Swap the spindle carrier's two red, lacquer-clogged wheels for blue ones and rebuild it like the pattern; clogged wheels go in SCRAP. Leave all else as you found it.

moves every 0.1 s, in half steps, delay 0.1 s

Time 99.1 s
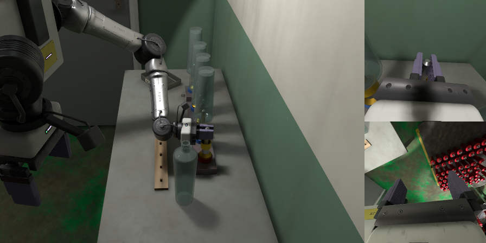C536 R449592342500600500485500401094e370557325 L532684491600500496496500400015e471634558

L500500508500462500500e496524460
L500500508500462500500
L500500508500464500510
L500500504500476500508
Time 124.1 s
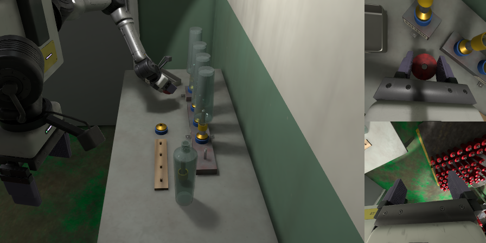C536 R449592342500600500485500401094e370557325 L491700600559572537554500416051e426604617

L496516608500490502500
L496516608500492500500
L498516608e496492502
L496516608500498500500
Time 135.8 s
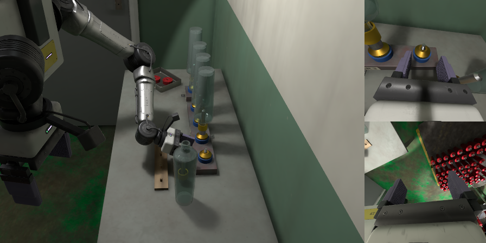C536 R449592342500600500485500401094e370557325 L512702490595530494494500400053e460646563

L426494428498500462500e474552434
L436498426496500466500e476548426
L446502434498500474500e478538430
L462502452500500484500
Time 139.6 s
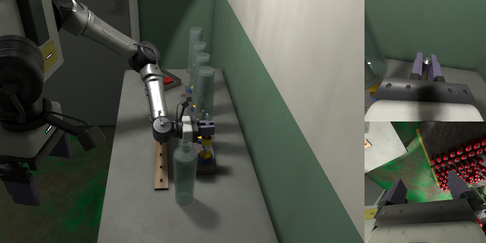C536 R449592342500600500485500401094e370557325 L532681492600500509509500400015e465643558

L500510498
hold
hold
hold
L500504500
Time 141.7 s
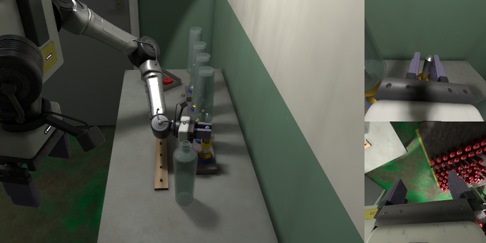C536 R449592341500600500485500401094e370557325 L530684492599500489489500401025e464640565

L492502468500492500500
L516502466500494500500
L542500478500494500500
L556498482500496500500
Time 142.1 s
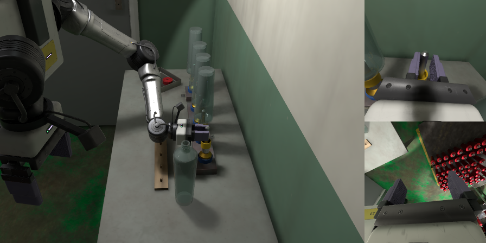C536 R449593343500600500485500401094e370557325 L529684490600500495495500400024e464643560

L556496486500498500500
L536496512500498500500e512486498
L512496536500496500500
L484496536500494500500
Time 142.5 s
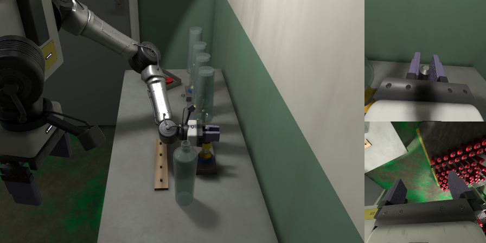C536 R449592342500600500485500401094e370557325 L538684491600500498498500400023e466642557

L456500522500494502500
L444502518502494502500
L446504512500494500500
L464504488500492500500
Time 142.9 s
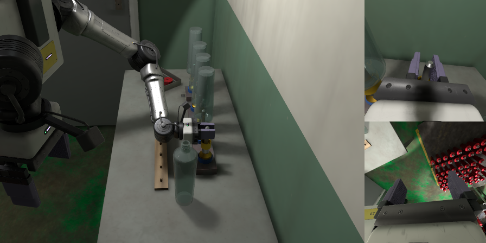C536 R449592341500600500485500401094e370557325 L532684493600500501501500400025e464642560

L488504466
L518500468500494500500
L546498484500494498500
L558496488500496500500e518490470
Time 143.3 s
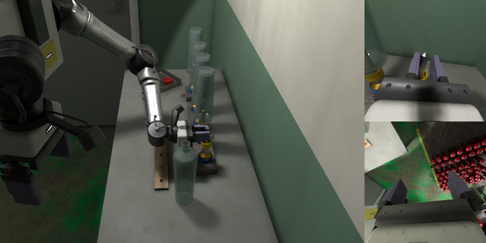C536 R449593343500600500485500401094e370557325 L529684491600500508508500400024e463645556

L556496494500498500500e518488478
L536496516498498500500e508490504
L508496536500496500500e498492528
L478498534502494502500
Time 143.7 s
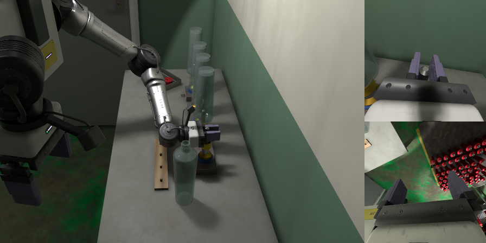C536 R449592342500600500485500401094e370557325 L539684493599500511511499401023e466643555

L454502516502494502500
L442502512500492500500
L444504506500494500500
L466504484500494500500
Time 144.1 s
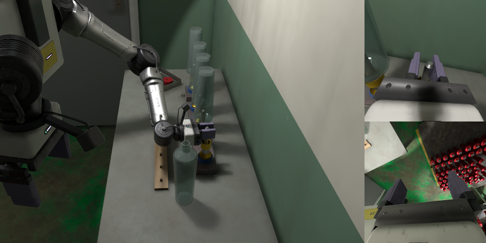C536 R449592341500600500485500401094e370557325 L532683494599500515515500401025e464645556

L492504466502494500500
L524500470500494500500
L546498490498494500500
L558496496498496500500
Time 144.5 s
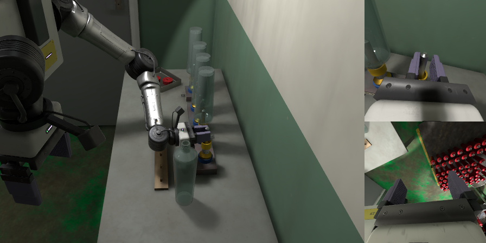C536 R449593343500600500485500401094e370557325 L530684491598500521521500402025e464647550

L556496502500496500500
L534494520500498500500e510486508
L512494540500496500500e502486532
L490496534500494500500
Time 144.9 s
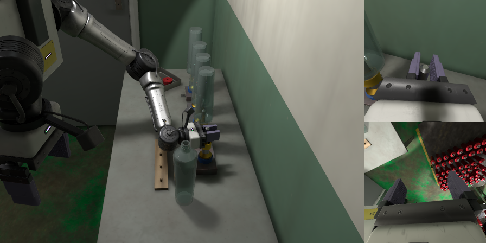C536 R449592342500600500485500401094e370557325 L538684494597500524524500403023e465645551

L468504514500494500500
L460504508500494500500
L462506506502496500500
L472506498502496500500
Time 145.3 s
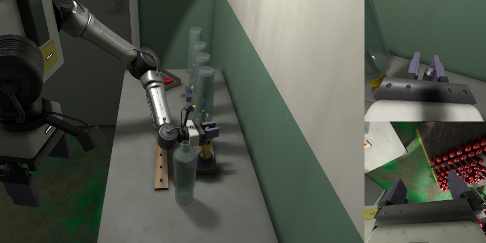C536 R450592341500600500485500401094e370557325 L535683495596500528528499404025e464646551

L482508490500496500475
L494504492
L500502492
L502500496500500500500
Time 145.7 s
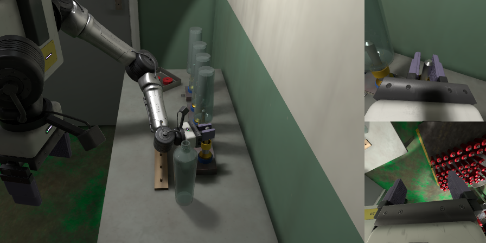C536 R449592342500600500485500401094e370557325 L532684494595500531531500405023e464648549

L500500498
hold
hold
hold
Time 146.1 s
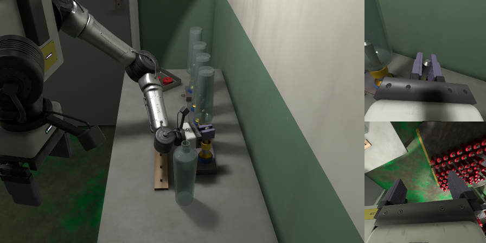C536 R449592342500600500485500401094e370557325 L532684494595500531531500405015e464648548

hold
L500500496500516500500
L502500494500532500500
L502500492500538500500
L500500492500538500500
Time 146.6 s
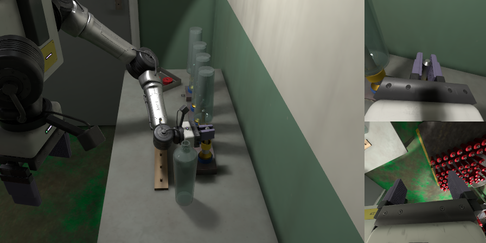C536 R449592342500600500485500401094e370557325 L532684493599500514514500401015e464646554

L500498492500540500500
L500498492500540500500
L500498492500540500500e508468538
L500498492500540500500e510466536
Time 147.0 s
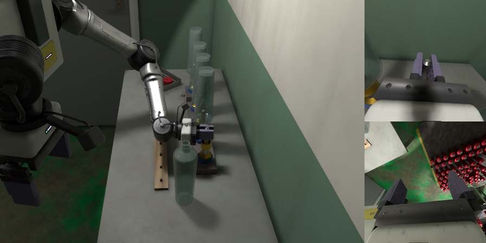C536 R449592342500600500485500401094e370557325 L532684491599500487487500401015e465640562

L498498492500540500500
L498500494500536500500
L498500496500524500500
hold
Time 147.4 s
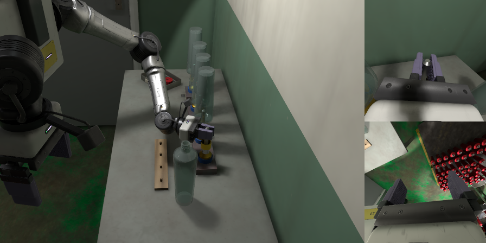C536 R449592342500600500485500401094e370557325 L532684489593500464464500407015e466636568

hold
L500500500500502500513
hold
hold
hold
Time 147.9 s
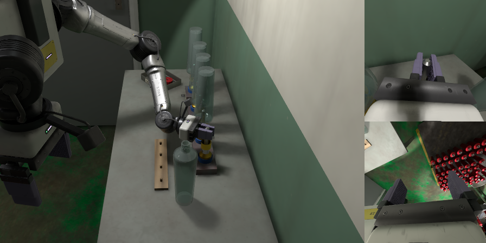C536 R449592342500600500485500401094e370557325 L532684489593500463463500407023e466636568

hold
hold
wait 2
L482498508500500500540
L462498514500500500540
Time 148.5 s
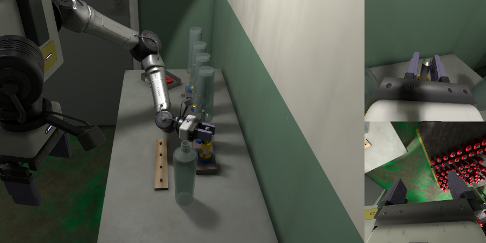C536 R449592342500600500485500401094e370557325 L532684489593500463463500407028e466635568

L436502520500504500540
L418504518500510500540e476496542
L408504500500520500540e480494536
L410504476500528500540e486498522
